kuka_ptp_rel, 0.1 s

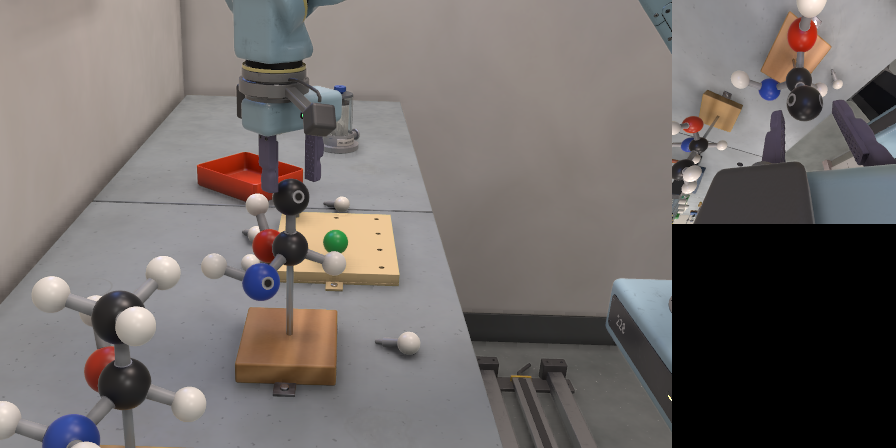R joints -34 41 -46 83 7 81 6, 621 66 220, 0 0 -100, -71 -70 0, 49. Torso joints 481. Base. Camera 554 819 475, 0 -93 -37, -100 -1 3

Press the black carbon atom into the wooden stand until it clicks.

PTP_REL {A1 -0.65, A2 -0.16, A3 -1.39, A4 0.39, A5 0.33, A6 0.57, A7 -0.99}
GRIP(28.6)
